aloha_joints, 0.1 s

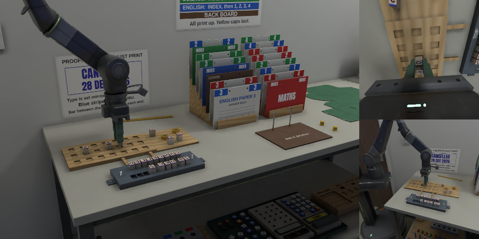R joints 16 46 85 0 49 7, 534 -206 895, 0 0 -100, -40 -92 0, 19. Torso joints 481. Base. Camera -112 -1001 1343, 72 60 -36, 64 -77 0
[0.283, 0.804, 1.491, 0.000, 0.847, 0.125, 0.17, 0.481, 0.000, 0.000, 0.000]

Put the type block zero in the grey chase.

[0.295, 0.769, 1.479, 0.000, 0.896, 0.114, 0.00, 0.481, 0.000, 0.000, 0.000]
